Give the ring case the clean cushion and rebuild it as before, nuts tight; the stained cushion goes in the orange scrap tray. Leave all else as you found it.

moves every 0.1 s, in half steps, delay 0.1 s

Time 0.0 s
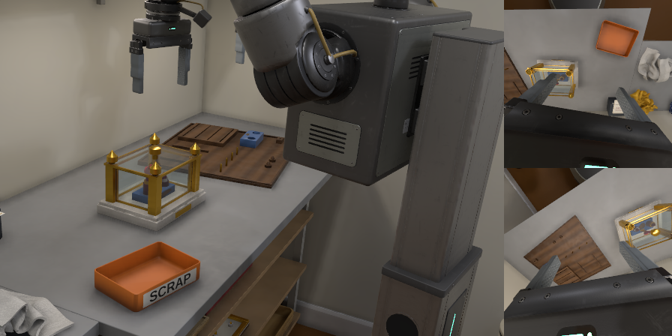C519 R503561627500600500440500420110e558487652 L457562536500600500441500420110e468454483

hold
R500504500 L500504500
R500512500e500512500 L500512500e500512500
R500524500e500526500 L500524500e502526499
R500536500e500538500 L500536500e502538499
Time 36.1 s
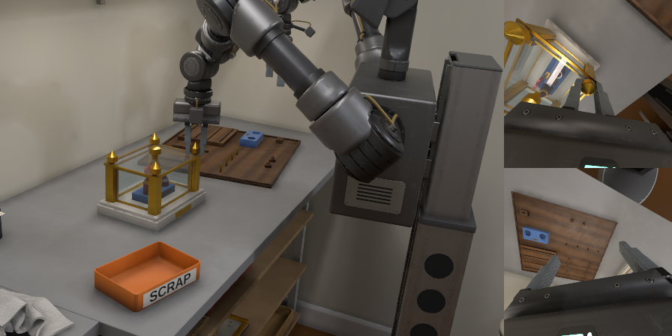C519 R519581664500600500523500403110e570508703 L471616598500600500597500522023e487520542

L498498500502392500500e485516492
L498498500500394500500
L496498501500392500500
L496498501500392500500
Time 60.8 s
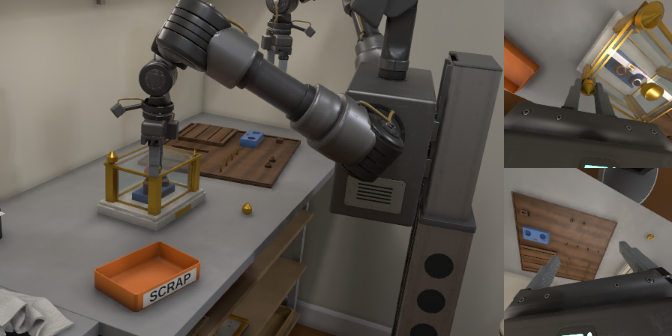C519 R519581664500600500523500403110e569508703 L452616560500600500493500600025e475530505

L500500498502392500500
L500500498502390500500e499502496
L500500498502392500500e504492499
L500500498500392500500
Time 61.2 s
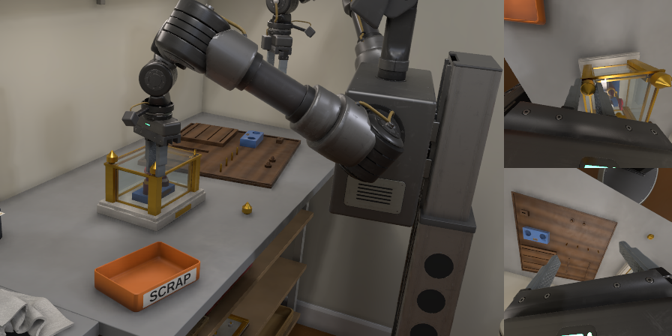C519 R519581664500600500523500403110e570508703 L452616560500600500417500556025e475530505

L500500498500390500500e498504498
L500500498500392500500e502494502
L500500498500392500500
L500500498500392500500e498508496
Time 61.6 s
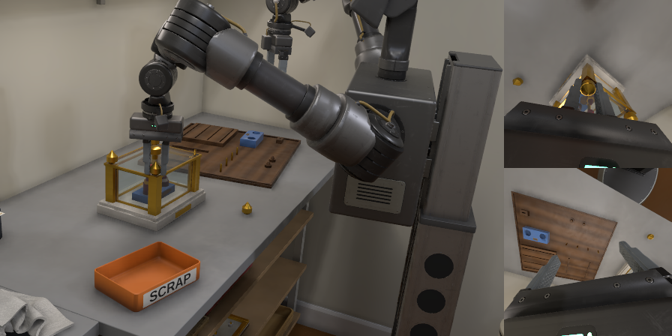C519 R519581664500600500523500403110e569508703 L452616560500600500401500488025e475530505

L500500498502392500500e504496499
L500500498502396500500
L500500498500436500500
L500500498500476500500
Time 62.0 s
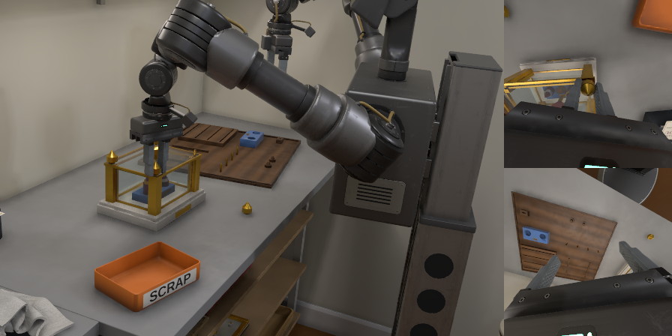C519 R519581664500600500523500403110e570508703 L452616560499600500444500417025e475531505

hold
hold
L500500498500508500510e504492501
L500500498500520500508
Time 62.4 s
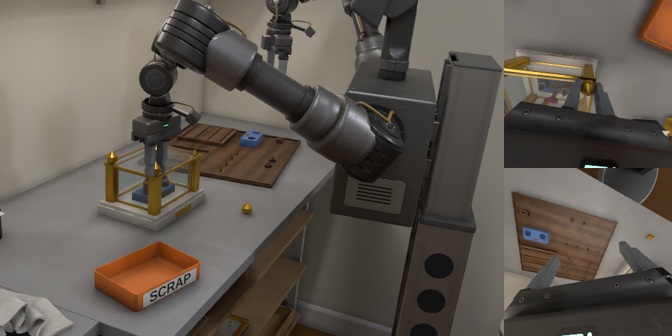C519 R519581664500600500523500403110e570508703 L452616560499600500448500415025e475531504

L500500498500556500500
L500500498500592500500
L502500500500608500500e509482507
L502498502500610500500
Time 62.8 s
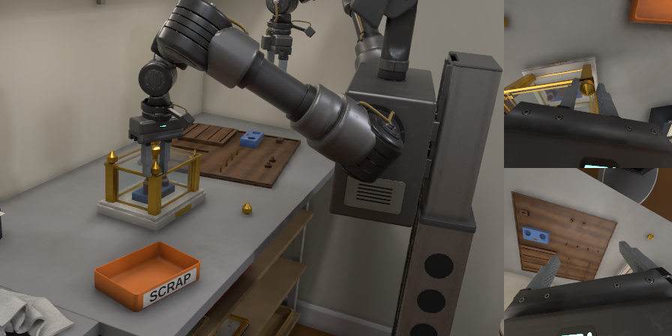C519 R519581664500600500523500403110e569508703 L452616560500600500414500450033e476528505

L500498502498610500500
L500500500498610500500e511482511
L500500500500610500500
L502500498500608500500
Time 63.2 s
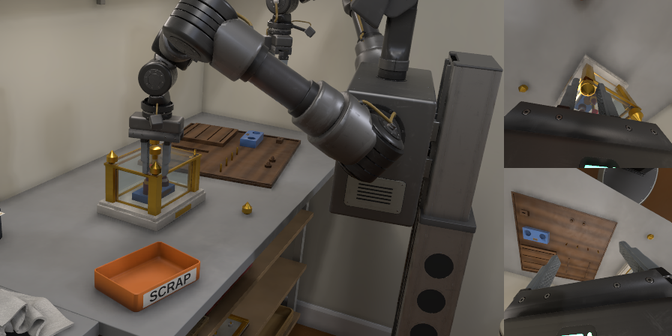C519 R519581664500600500523500403110e569508703 L452616560500600500402500520033e478525507

L500498498500608502500
L500500500500610502500e502496502
L500500500500608500500
L500500500500610500500e498502498
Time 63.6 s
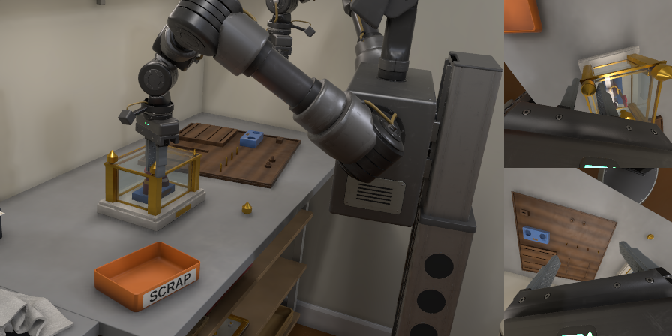C519 R519581664500600500523500403110e570508703 L452616560500600500456500590033e479523508

L500500500500612500500
L500500500500610500500e498504498
L500498500500610502500
L500500500500608502500
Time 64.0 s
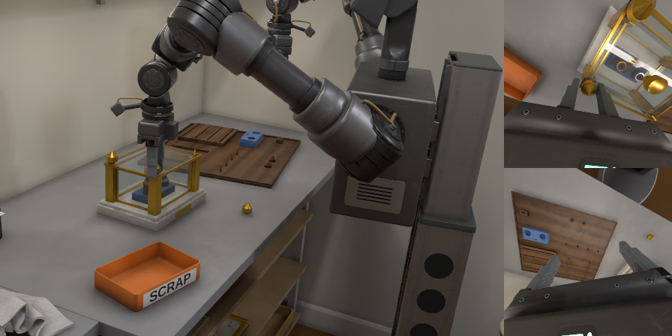C519 R519581664500600500523500403110e569508703 L452616560500600500527500596033e479523507

L500500500498610500500e496504499
L500500500498610500500
L500500500500610500500
L500500500500610500500e500502498
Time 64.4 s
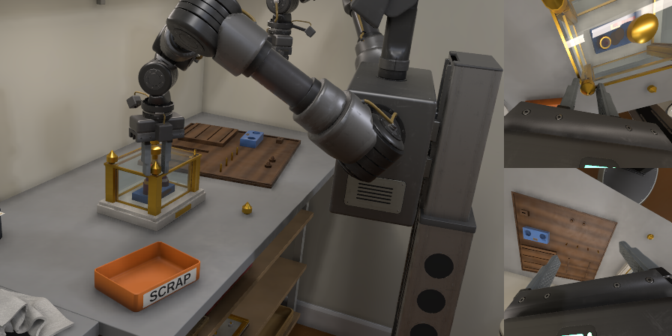C519 R519581664500600500523500403110e569508703 L452616560500600500593500538033e479522508

L500498500500610500500
L500500500500610500500e500502498
L500500500500610500500e498502498
L500500500500610500500
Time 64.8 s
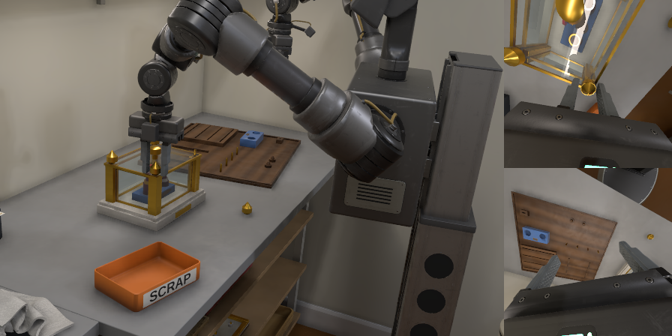C519 R519581664500600500523500403110e569508703 L452616560500600500590500457033e479523507

L500500498500608500500
L502500500500600500500
L502500500500564500500
hold
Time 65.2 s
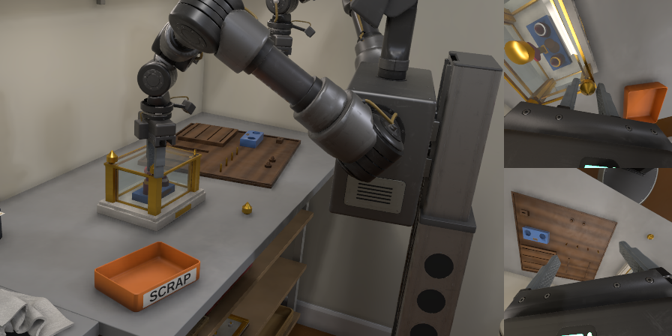C519 R519581664500600500523500403110e569508703 L452616560500600500537500407033e480521508

L500500500
hold
L500500500500498500487
L500500500500494502500
